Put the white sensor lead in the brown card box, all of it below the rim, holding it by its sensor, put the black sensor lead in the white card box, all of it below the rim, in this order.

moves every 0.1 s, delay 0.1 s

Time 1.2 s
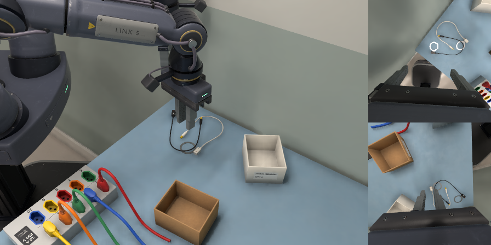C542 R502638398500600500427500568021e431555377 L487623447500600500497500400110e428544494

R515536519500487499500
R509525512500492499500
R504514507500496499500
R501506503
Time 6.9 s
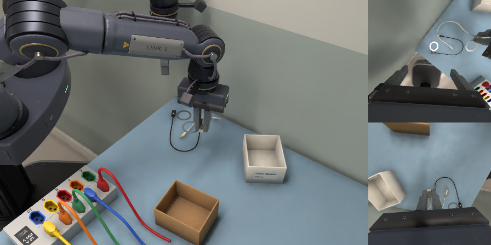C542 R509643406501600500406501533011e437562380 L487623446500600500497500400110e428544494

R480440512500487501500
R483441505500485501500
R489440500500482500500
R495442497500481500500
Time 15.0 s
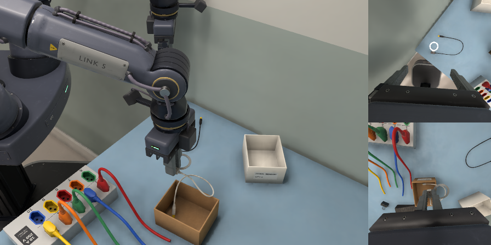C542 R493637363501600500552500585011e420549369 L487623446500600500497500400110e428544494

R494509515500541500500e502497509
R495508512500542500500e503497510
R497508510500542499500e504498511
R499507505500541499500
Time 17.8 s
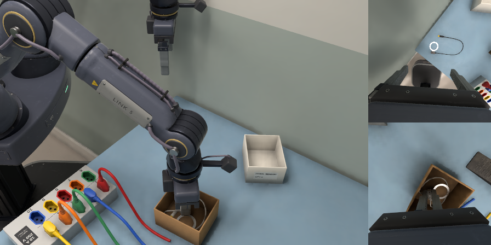C542 R500664357500600500509500400011e438562382 L487623446500600500497500400110e428544494

hold
hold
hold
R499498500500500500510
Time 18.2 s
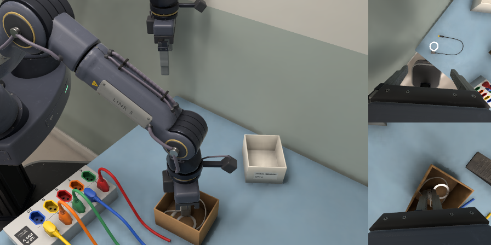C542 R499664356500600500509500400011e438562382 L487623446500600500497500400110e428544494

R499498501500500500509
hold
hold
hold
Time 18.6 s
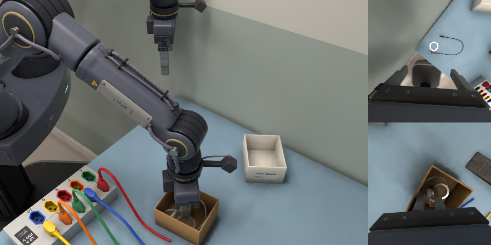C542 R499664357500600500509500400020e438562382 L487623446500600500497500400110e428544494

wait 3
R500488501e496496497 L490499503
R500475501 L480497506
R499457501 L470495509
R498447503500498500500 L464495512
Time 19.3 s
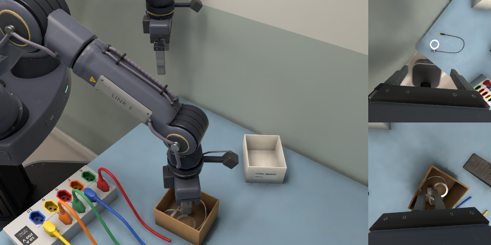C542 R500657357500600500509500400020e435558381 L482623448500600500497500400110e423540497

R498451511500485500500 L461494513
R497467521500470500500 L462494512
R497484529500458500500 L462495512
R496496532500451500503 L462495512
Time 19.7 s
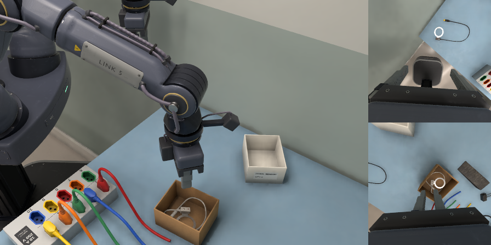C542 R499640361501600500530500405020e429551383 L468621452500600500497500400110e414535503

R495501534500450500500 L462495512
R495501535500449500500 L461495512
R496501534500449500500 L461495512
R496501534499449500500 L463495512
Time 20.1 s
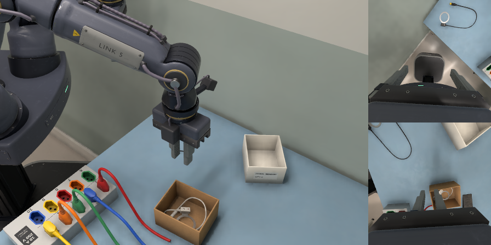C542 R497639375501600500586499449023e426548384 L452619457500600500497500400110e403530511

R496501533499449500500 L469496510
R495501534500449501500 L476496507
R496502534500449501503e502503497 L487498504
R496502533500450500500
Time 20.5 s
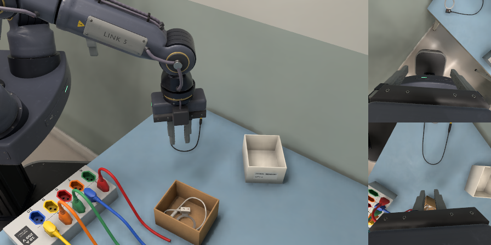C542 R496640389500600499597500523023e425547384 L439618461500600500497500400110e394528518

R496502532500449500500
R496501533500449500500
R495501534500449500500
R495501535500449501500
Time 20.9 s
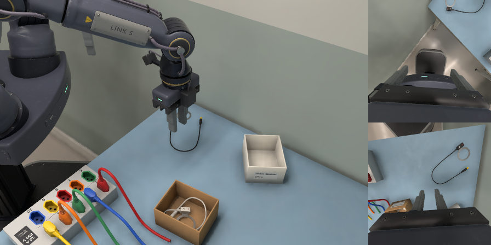C542 R495641403501600499556500583026e426548384 L438618461500600500497500400110e393528518

R496501533500450501500
R496501534500448500503
R495502533500449500500
R495502534500449500504
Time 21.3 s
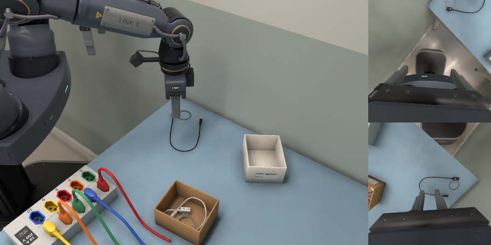C542 R493642417500600499484501599026e429550386 L438618461500600500497500400110e393528518

R496505533500449500500
R496508532500450500500e515515504
R496513531500452500500
R496515530500454500500
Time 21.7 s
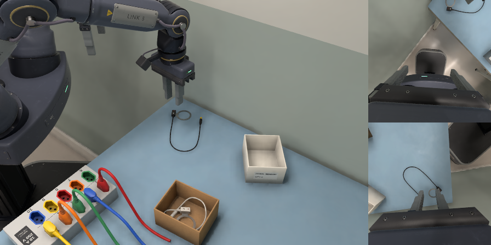C542 R491644432500600499421501561030e434555388 L438618461500600500497500400110e393528518

R497512523500465500500
R498509515500477500500
R499504507500489500500
R499501503
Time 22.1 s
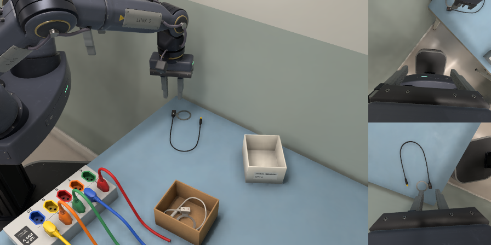C542 R491650441500600499401500512030e439560391 L438618461500600500497500400110e393528518

R499499501500499500500
hold
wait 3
R499500499 L498499500
hold
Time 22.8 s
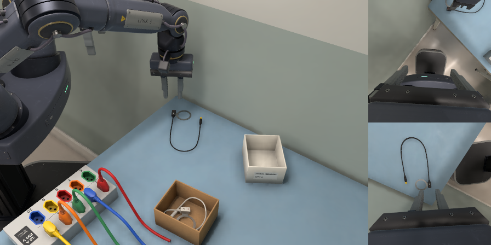C542 R490650442500600499400500509030e440561391 L438618461500600500497500400110e393528518

hold
hold
R499508500 L499499500
R498518499
R498528499501500500500
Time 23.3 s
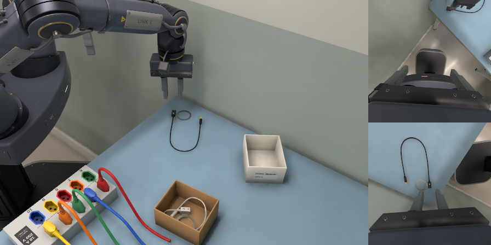C542 R490652442500600499400500509030e440561391 L438617461500600500497500400110e393528518

R498532499
R498527499
R499517500
R500509500
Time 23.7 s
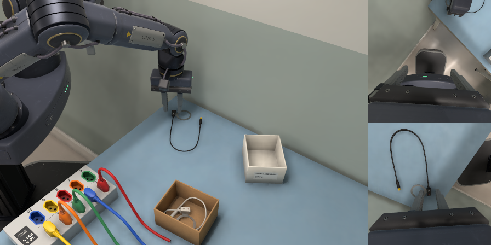C542 R490664442500600500400500509030e443566392 L438617461500600500497500400110e393528518

R500504500
R499501500
hold
hold
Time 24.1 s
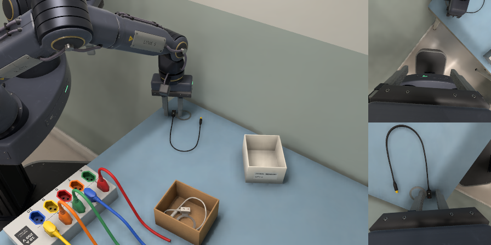C542 R490667442500600500400500509030e444568392 L438617461500600500497500400110e393528518

R499499500500500500470
hold
hold
hold
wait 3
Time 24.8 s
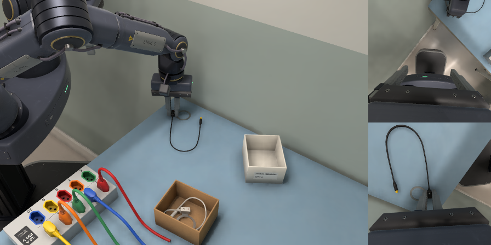C542 R490667442500600500400500509011e444568392 L438617461500600500497500400110e393528518

hold
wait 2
R499493500503499497500
R500485500506499494500
R503473501511500491500
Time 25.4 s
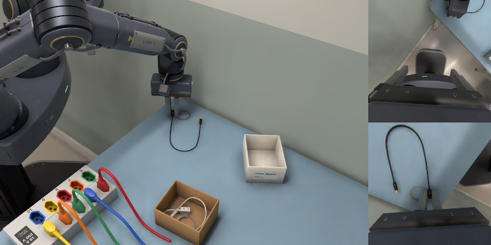C542 R490666442501600502400501508011e444567391 L438617461500600500497500400110e393528518

R505462502514500490500
R509452502515498489500
R512446502514496489500e477486470
R512443499508493491500e481489477
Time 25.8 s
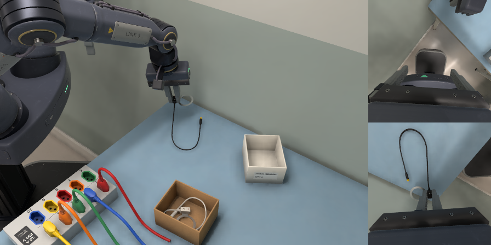C542 R492651442515597520401514508011e435558381 L438617461500600500497500400110e393528518

R509445496501490495500
R508443495497486496500
R506444496496484496500
R504443496496482494500
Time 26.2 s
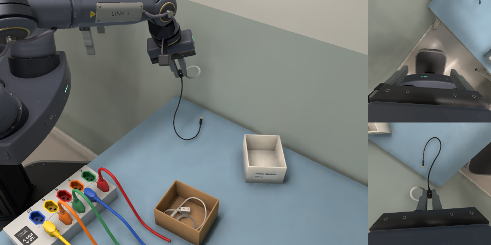C542 R497627441521594528403523495011e428553374 L438617461500600500497500400110e393528518

R502444498496480494500
R502445498495479494500
R503445498495478494500
R506450495495477493500
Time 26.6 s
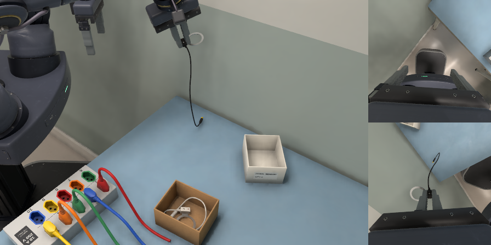C542 R499600439521594528413531462011e425550376 L438617461500600500497500400110e393528518

R510456492494477492500
R517466487491478490500
R522472483488479488500
R525480475486481489500
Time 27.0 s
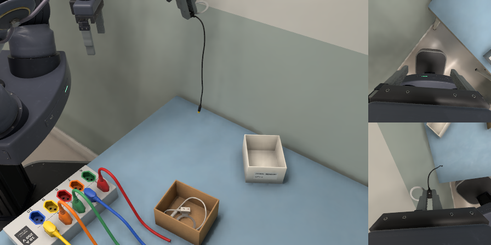C542 R504584436523594526432535436011e427550380 L438617461500600500497500400110e393528518

R527485467484483491500
R531491462482485493500
R534494460482487493500
R533497463486490491500
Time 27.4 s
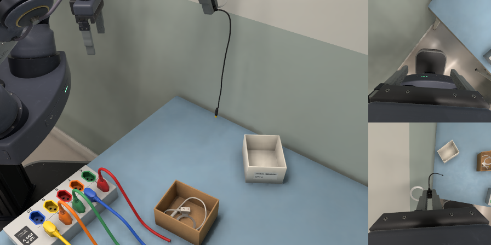C542 R516577423530595512455525414011e432553387 L438617461500600500497500400110e393528518

R531499466490493489500
R527499470494496489500
R523499476497499489500
R518499482498500491500
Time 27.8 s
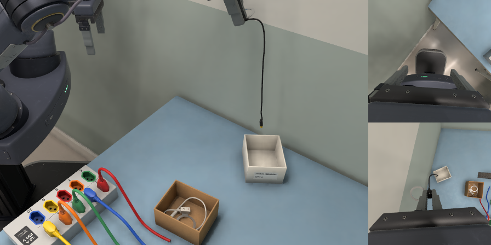C542 R529577408542591501468516406011e436556389 L438617461500600500497500400110e393528518

R514499487499500493500
R509499492
R505499495500500497500
R502499498
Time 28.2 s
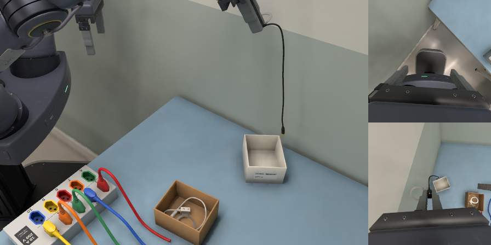C542 R536577402551586500470518406011e436557386 L438617461500600500497500400110e393528518

hold
hold
hold
hold
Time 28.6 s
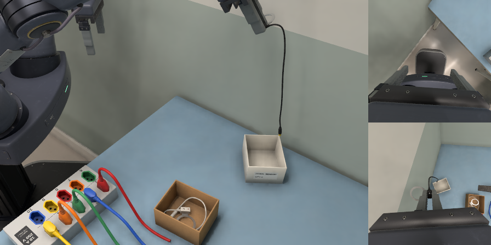C542 R537577402552585500471518406011e436557385 L438617461500600500497500400110e393528518

R498499501
hold
R498499501
hold
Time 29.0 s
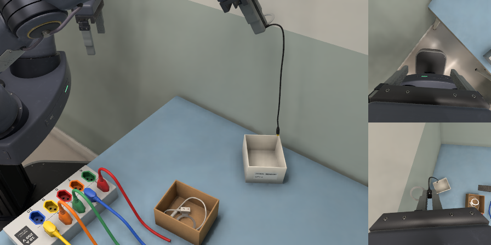C542 R537577402552585500470518406011e436557385 L438617461500600500497500400110e393528518

hold
hold
hold
hold
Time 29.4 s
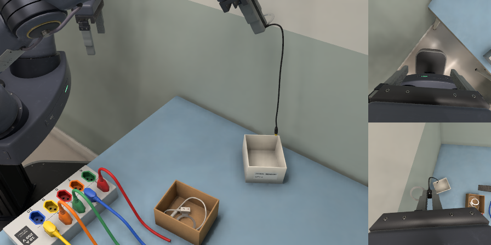C542 R537577402552585500471518406011e436557385 L438617461500600500497500400110e393528518

hold
hold
hold
hold
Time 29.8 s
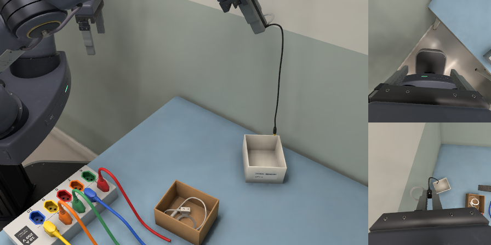C542 R537577402552585500471518406011e436557385 L438617461500600500497500400110e393528518

hold
hold
hold
hold
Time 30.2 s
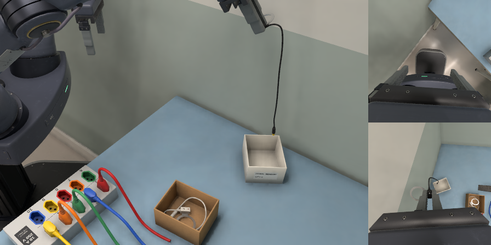C542 R537577402552585500471518406011e436557385 L438617461500600500497500400110e393528518

hold
hold
hold
hold
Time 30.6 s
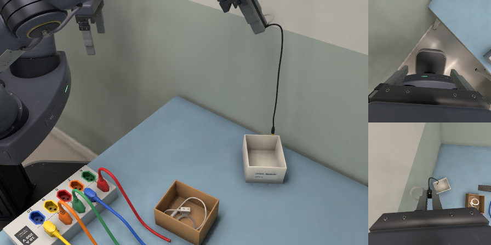C542 R537577402552585500471518406011e436557385 L438617461500600500497500400110e393528518

hold
hold
hold
hold
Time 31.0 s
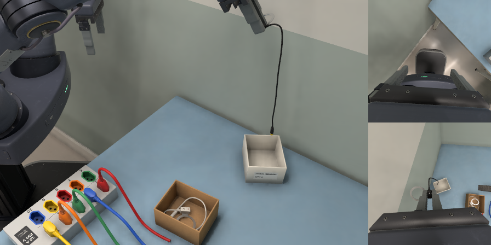C542 R537577402552585500471518406011e436557385 L438617461500600500497500400110e393528518

hold
hold
hold
hold
hold
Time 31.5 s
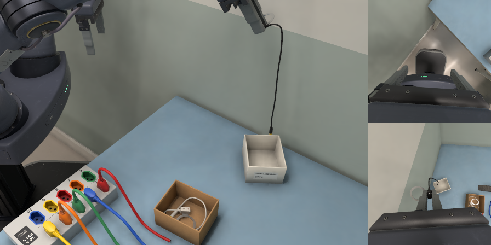C542 R537577402552585500471518406011e436557385 L438617461500600500497500400110e393528518

R499507500499500502500
R500514500499501503500
R501518500499501504500
R501517499500500504500e507511501
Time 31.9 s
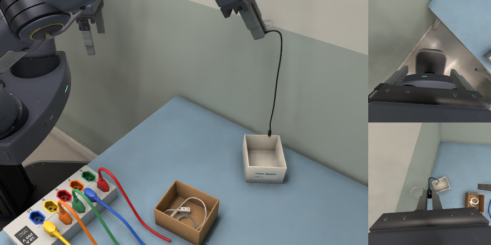C542 R537582402549587499469516406011e437559386 L438617461500600500497500400110e393528518

R501517499500500503500e508512499
R501517499500500503500e507510499
R500518500500500504500
R499518500500500504500
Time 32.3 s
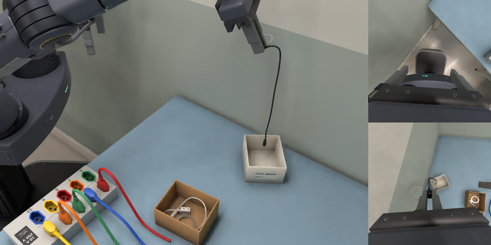C542 R538589401545589499469514406011e439562386 L438617461500600500497500400110e393529518

R499518500500500504500
R500517500500501503500
R503518498501504501500
R508517495503508499500
